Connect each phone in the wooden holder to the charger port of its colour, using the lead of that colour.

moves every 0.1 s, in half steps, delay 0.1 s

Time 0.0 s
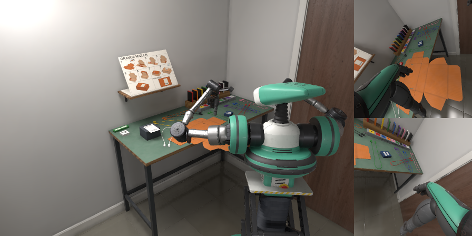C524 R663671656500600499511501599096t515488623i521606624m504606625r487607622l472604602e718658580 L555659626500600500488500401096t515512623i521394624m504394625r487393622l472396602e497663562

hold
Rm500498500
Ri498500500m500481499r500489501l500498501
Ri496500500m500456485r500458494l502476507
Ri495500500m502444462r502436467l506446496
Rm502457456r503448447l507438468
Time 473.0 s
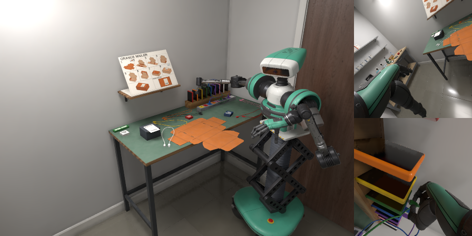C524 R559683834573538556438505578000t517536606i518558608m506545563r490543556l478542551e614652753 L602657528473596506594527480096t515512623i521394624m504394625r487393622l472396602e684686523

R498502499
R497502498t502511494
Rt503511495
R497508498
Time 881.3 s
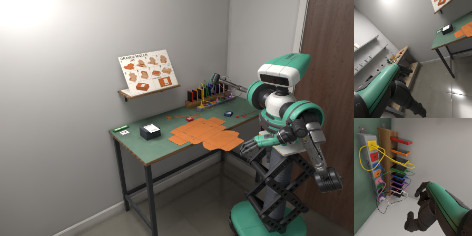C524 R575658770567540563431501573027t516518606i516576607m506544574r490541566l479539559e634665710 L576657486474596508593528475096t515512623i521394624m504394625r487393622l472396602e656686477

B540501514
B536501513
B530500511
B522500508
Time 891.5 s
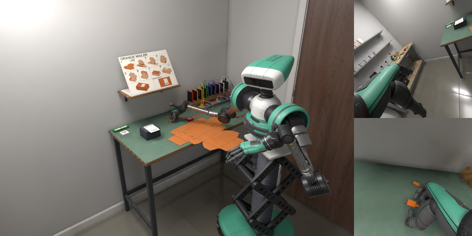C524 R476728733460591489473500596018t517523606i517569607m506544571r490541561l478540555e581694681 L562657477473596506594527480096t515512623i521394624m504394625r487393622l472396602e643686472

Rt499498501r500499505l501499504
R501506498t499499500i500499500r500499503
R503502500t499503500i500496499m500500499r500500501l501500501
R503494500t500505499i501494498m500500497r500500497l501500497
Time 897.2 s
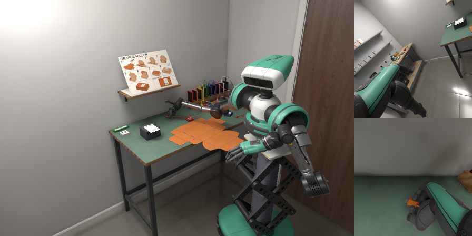C524 R469725750460592495490500599004t518533606i518561608m506545564r490543558l478541552e565682683 L562657477473596506594527480096t515512623i521394624m504394625r487393622l472396602e643686473

R496504512t500506498i501494497
Rt500503499i500496498r500501499
Rt500502500i500498499
Rt500502499m500500501r500500501l501500501
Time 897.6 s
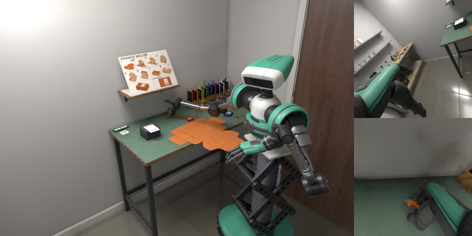C524 R469726751460591496491500600004t518533606i518561607m506545563r490543556l478541551e563681683 L562657477473596506594527480096t515512623i521394624m504394625r487393622l472396602e643686472

Rm500500502
Rr500499502
Rm500499502l500499502
R500502500t500501500m500499502r500499502
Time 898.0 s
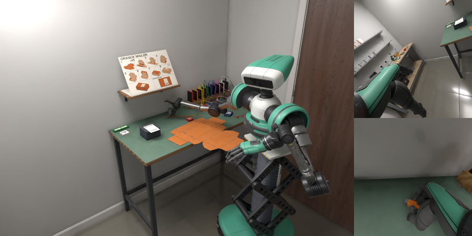C524 R469726751460591496491500600004t518533606i518561607m506544565r490542558l479541553e563681683 L562657477473596506594527480096t515512623i521394624m504394625r487393622l472396602e643686472

R500504500500500503500
R500506500498500509500
R501506498499500512500i500499500m500500501r500500501l501500501
R500508500500502513500m500500502
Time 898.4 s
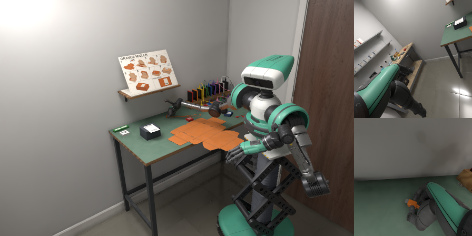C524 R469726751455589496491500600004t518533606i518561607m506544567r490541560l478540554e565683683 L562657477473596506594527480096t515512623i521394624m504394625r487393622l472396602e643686472

R500508500499502512500t500501500r500500502l501500502
R500506500499500512500m500500502r500499502
Rm500500502l500499502
Rm500500502r500499501
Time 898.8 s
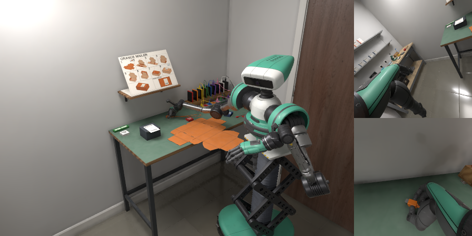C524 R468727751449586496492500600004t518533606i518561607m506543569r490541562l479540556e567685682 L562657477473596506594527480096t515512623i521394624m504394625r487393622l472396602e643686472

Ri500499500r500500501
Rm500500501
Rm500500501r500500501
Rt500503499i501497499
Rt500506498i501495498m500500498r500501498l500501498
R500500500t500508497i501493497m500500497r500500497l501501498
R500498500l501501498
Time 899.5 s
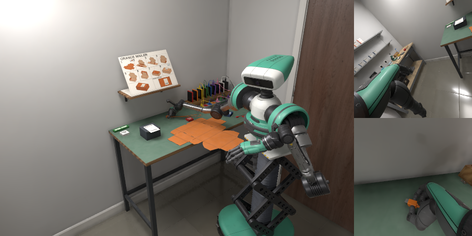C524 R468727751449586496492500600003t518534606i518560607m507543570r490541562l478540556e567685682 L562657477473596506594527480096t515512623i521394624m504394625r487393622l472396602e643686472

R500496500t500504498i500496498m500500497r500500497l501501498
R500494500i501496498m500500497l500500498
R500490500m500500497r500501497l500500498
R500488500t501505498m500500497l500500498
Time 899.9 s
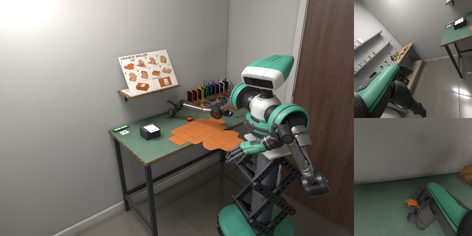C524 R468726751449586496492500600003t517534606i518560607m507543566r490541559l479541553e567685682 L562657477473596506594527480096t515512623i521394624m504394625r487393622l472396602e643686472

R500486500
R500484500m500501498r499501498l500501499
R500482500
R500482500
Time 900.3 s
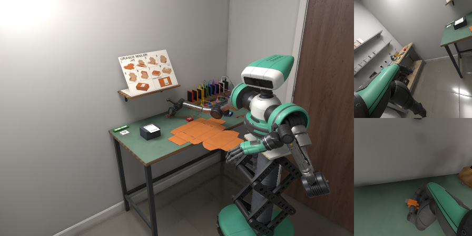C524 R468723751449586496492500600003t518534606i518560607m507544563r490542557l478541552e567685683 L562657477473596506594527480096t515512623i521394624m504394625r487393622l472396602e643686472

R500486500
hold
hold
hold
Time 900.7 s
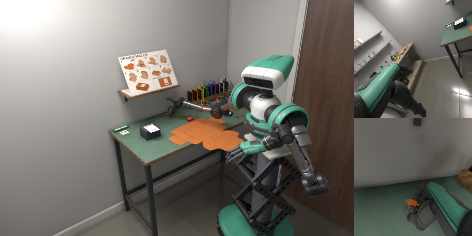C524 R468721751449586496492500600003t518534606i518560607m507544563r490542556l478541551e568685683 L562657477473596506594527480096t515512623i521394624m504394625r487393622l472396602e643686472

R510492503t500505498m500501500r500501499l500500499
R524484505i500495498
R538480506
R551478508i501495498
R571476516e562520514
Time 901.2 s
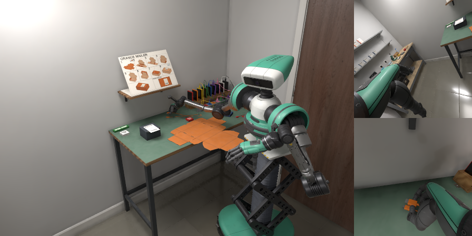C524 R474718752449586496492500600004t517534606i518560608m507545563r490543555l478541550e574688684 L562657477473596506594527480096t515512623i521394624m504394625r487393622l472396602e643686472

R590478520t501506497i501494497e574522511
R608480523t501507497i501493497e582526504
R616480525t501509496i501492496e582526497
R616470522t501510496i502491495e578520496
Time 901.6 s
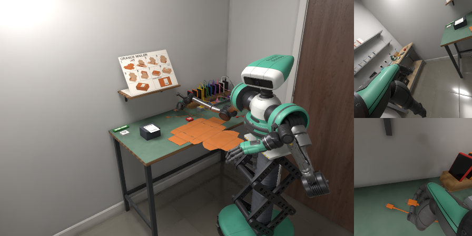C524 R494713757449586496492500600003t517534606i518560607m507545563r490543555l478541550e591693685 L562657477473596506594527480096t515512623i521394624m504394625r487393622l472396602e643686473

R610454517t501511495i502490495
R599434512t501512494i502489494
R588418506
R582408501t502512494
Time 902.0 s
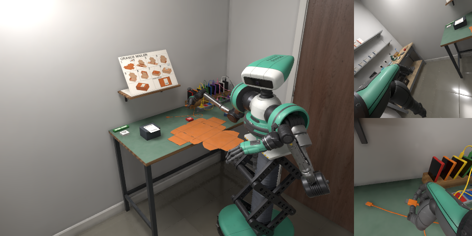C524 R516702760448586496492499600003t517535606i518560607m507545563r490543555l478541550e603695685 L562657477473596506594527480096t515512623i521394624m504394625r487393622l472396602e643686473

R578404499500498500500
R563398492503494502500e521480518
R544394488508488503500
R518386479515480504500
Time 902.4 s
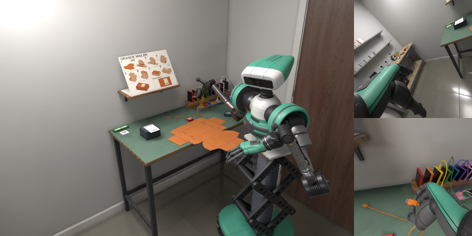C524 R531681759448585497489497599003t518535606i518560607m507545563r490543555l478541550e608691688 L562657477473596506594527480096t515512623i521394624m504394625r487393622l472396602e643686473

R499382472519472504500
R487380468522468507500t501510495i502490495
R482380467522468507500t500506497i501494497e480460533
R481380466524470508500t500505498i501495498e480456533
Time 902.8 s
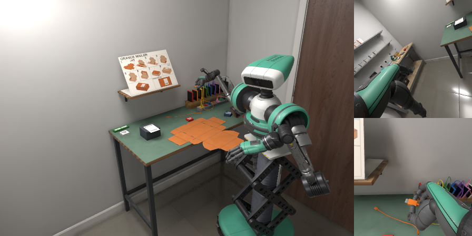C524 R530656753445583498470482594003t518534606i518560607m507545563r490543555l478541550e604684694 L562657477473596506594527480096t515512623i521394624m504394625r487393622l472396602e643686473

R482382461526470509500
R477390450527474510500
R468398439527478510500
R465404431528482513500
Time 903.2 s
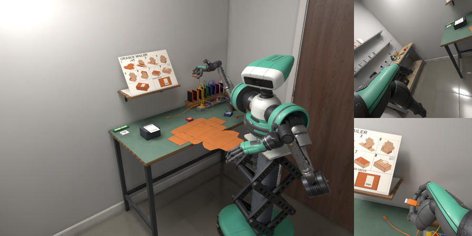C524 R525632744440580502454463581003t517534606i518560608m507545563r490543555l478541550e599676699 L562657477473596506594527480096t515512623i521394624m504394625r487393622l472396602e643686473

R462408424529484514500
R462408421532484514500e484468515
R462408421532484514500
R462410421531484516500t501506497i501494497
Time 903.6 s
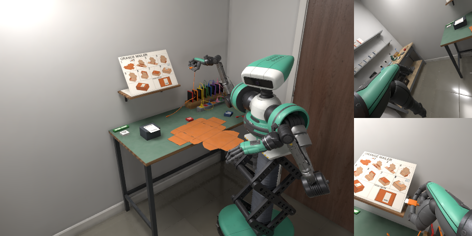C524 R517612728432572512450442564003t517534606i518560608m507545563r490543555l478541550e595669703 L562657477473596506594527480096t515512623i521394624m504394625r487393622l472396602e643686472

R462414421529486514500
R457426415529488514500t501505498
R454438405529490514500
R449450399531494516500t500506498
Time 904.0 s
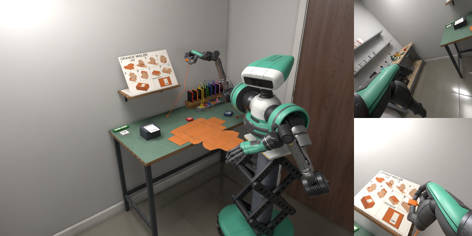C524 R508595711424562520451425545003t517534606i518560608m507545563r490543555l478541550e589660705 L562657477473596506594527480096t515512623i521394624m504394625r487393622l472396602e643686472

R447458395530498517500
R446462392528498516500
R446462392528498516500
R446462392528498516500
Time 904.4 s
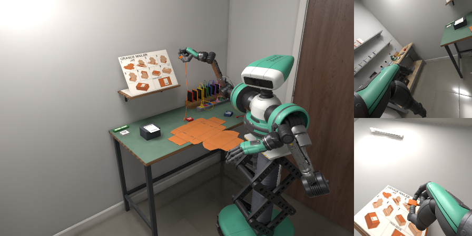C524 R496586689417548530459413526003t517534606i518560608m507545563r490543555l478541550e583649706 L562657477473596506594527480096t515512623i521394624m504394625r487393622l472396602e643686472

R445462394528498516500t501507497
R447462398526498515500t501506498
R452466404525498514500
R465474426519498512500t501507497
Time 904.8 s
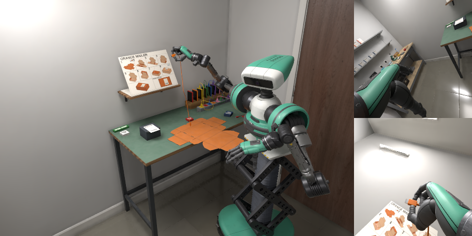C524 R485577667413532537469405508003t517534606i518560608m507545563r490543555l478541550e575634703 L562657477473596506594527480096t515512623i521394624m504394625r487393622l472396602e643686472

R476484452514498508500t501506497
R490492480
R498498496
hold
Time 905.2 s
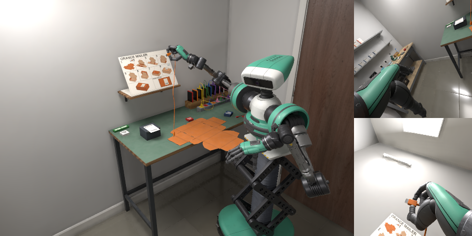C524 R480574658411525538473404499003t518534606i518560608m507545563r490543555l478541550e572629701 L562657477473596506594527480096t515512623i521394624m504394625r487393622l472396602e643686472

hold
hold
hold
hold
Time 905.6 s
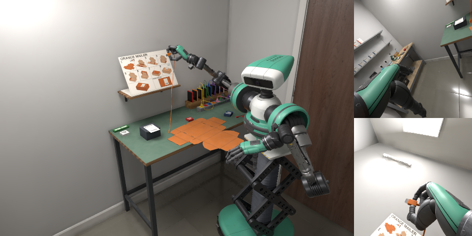C524 R480574658411525538473404499003t518534606i518560608m507545563r490543555l478541550e572629701 L562657477473596506594527480096t515512623i521394624m504394625r487393622l472396602e643686472

hold
hold
B495499500
B484497500
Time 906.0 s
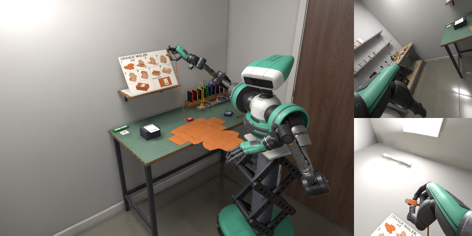C524 R480574658411525538473404499003t518534606i518560608m507545563r490543555l478541550e573629702 L562657477473596506594527480096t515512623i521394624m504394625r487393622l472396602e644686473

B470495501
B457493501
R518492509 B446492502
B440490502
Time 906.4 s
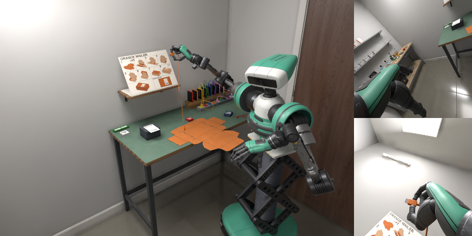C524 R492575664411525538473404499003t518534606i518560608m507545563r490543555l478541550e587629709 L574657483474596506594527480096t515512623i521394624m504394625r487393622l472396602e659686480

B438490502
B441490501
B447492501
B457493501
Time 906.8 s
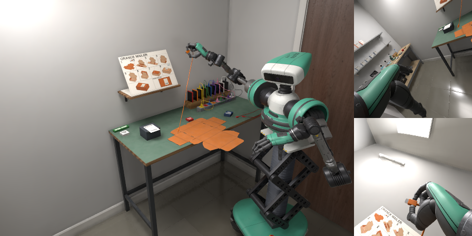C524 R516574675411524537473404499003t518534606i518560608m507545563r490543555l478541550e609629720 L599657495473596506594528480096t515512623i521394624m504394625r487393622l472396602e682686491

B468495501
B482497501
hold
hold
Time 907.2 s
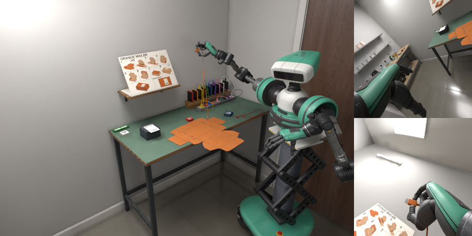C524 R528574680410524537474404499003t518534606i518560608m507545563r490543555l478541550e618629724 L611657500473596506594528481096t515512623i521394624m504394625r487393622l472396602e691686495

hold
hold
hold
hold
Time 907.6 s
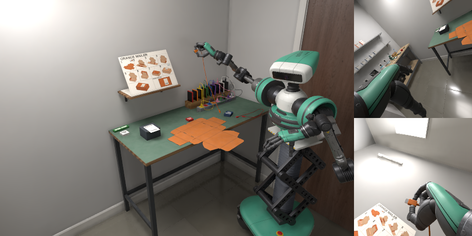C524 R525574679411525537473404499003t518534606i518560608m507545563r490543555l478541550e617629723 L609657499473596506594527481096t515512623i521394624m504394625r487393622l472396602e691686495

hold
hold
hold
hold
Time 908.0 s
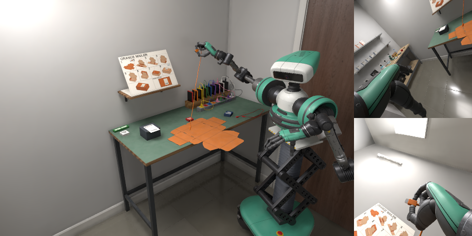C524 R526574679410525537473404499003t518534606i518560608m507545563r490543555l478541550e617629723 L609657499473596506594527481096t515512623i521394624m504394625r487393622l472396602e691686495

hold
hold
hold
Rt499505497
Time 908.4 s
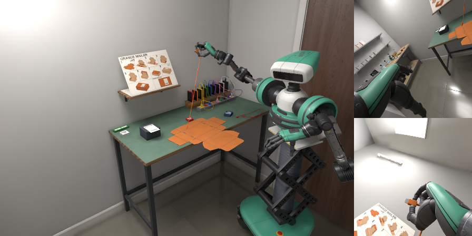C524 R526574679410525537473404499003t518534606i518560608m507545563r490543555l478541550e617629723 L609657499473596506594527481096t515512623i521394624m504394625r487393622l472396602e691686495

R502504504
R514520521499506492500
R527542540499514482500
R538562559499522474500
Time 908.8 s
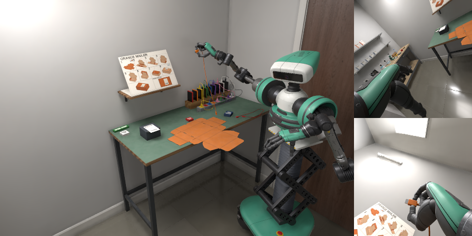C524 R528577682413528540469405500004t517534606i518560607m507545563r490543555l478541550e619632725 L609657499473596506594527481096t515512623i521394624m504394625r487393622l472396602e691686495

R546576572498526469500t501507497i501494497
R549582577498528466500t501508497i501492497
R549582577498528466500t501510496i502491496
R548584576498528466500t501511495i502490495
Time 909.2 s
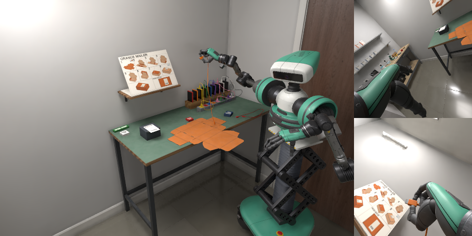C524 R538594698429546554450414508003t517534606i518560608m507545563r490543555l478541550e625644727 L609657499473596506594527481096t515512623i521394624m504394625r487393622l472396602e691686495

R548584576498528466500t501512494i502489494
R547584578498528466500t502512494e535548504
R548584579498528466500
R548584579498528466500
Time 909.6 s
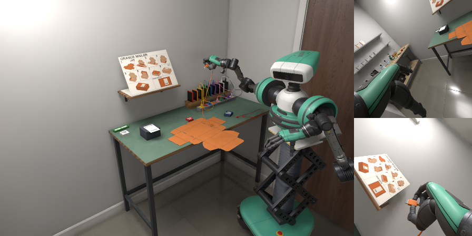C524 R549612714454561565434428521003t517534606i518560608m507545563r490543555l478541550e632655728 L609657499473596506594527481096t515512623i521394624m504394625r487393622l472396602e691686495

R547582578498528466500
R545584579498528466500
R545584579498526466500e548536493
R545586579498526466500e550530493
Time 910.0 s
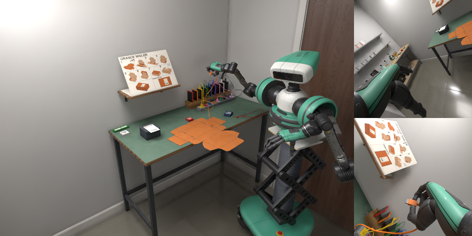C524 R560631731484569570424445536003t517534606i518560608m507545563r490543555l478541550e641665727 L609657499473596506594527481096t515512623i521394624m504394625r487393622l472396602e691686495

R547586580498528466500e548524493
R547586580498528466500t501510495i502490495e548522493
R545584579498528469500t501512494i502489494e543514492
R545586579498528469500e540508493
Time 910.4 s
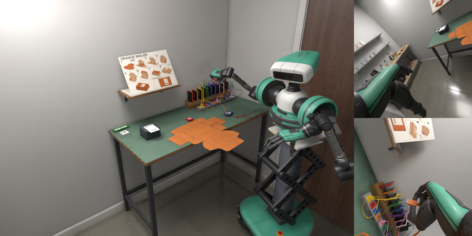C524 R572649749515570570422465552003t517534606i518560608m507545563r490543555l478541550e651670725 L609657499473596506594527481096t515512623i521394624m504394625r487393622l472396602e691686495

R545588579500526467500t501511495e536504495
R547588580498526466500t502510495i502491495e530500497
R547588580498526466500t502511495i502490495e521496498
R546588582498526469500t502512494i502489494e513494500
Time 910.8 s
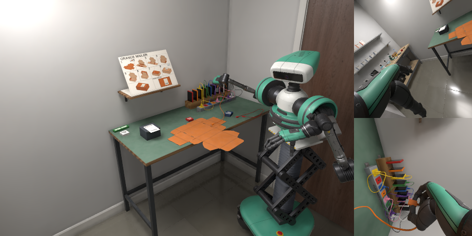C524 R583667765544564563428484567003t517534606i518560608m507545563r490543555l478541550e658670724 L609657499473596506594527481096t515512623i521394624m504394625r487393622l472396602e691686495

R540586583500526470500e502490504
R523582585499520474500e485490506
R501574591500514483500e468488509
R473568595500506493500e452484511
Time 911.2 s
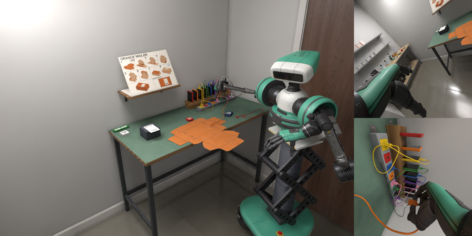C524 R591685783567553553438499579003t517534606i518560608m507545563r490543555l478541550e655668725 L609657499473596506594527481096t515512623i521394624m504394625r487393622l472396602e691686495

R455564596e433480512
R450560590499498502500
R454558578
R462556557
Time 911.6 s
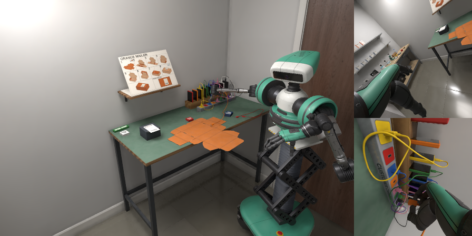C524 R584699803570550551441501581003t517534606i518560608m507545563r490543555l478541550e640663727 L609657499473596506594527481096t515512623i521394624m504394625r487393622l472396602e691686495

R470548537
R479536522
R486522512
R492510507t502511495i502490495
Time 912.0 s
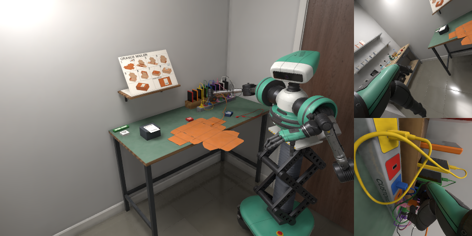C524 R579708810569551551440501580003t517534606i518560608m507545563r490543555l478541550e632661726 L609657499473596506594527481096t515512623i521394624m504394625r487393622l472396602e691686495

Rt501507497i501494497
Rt501506498i501495498
R498500499
hold
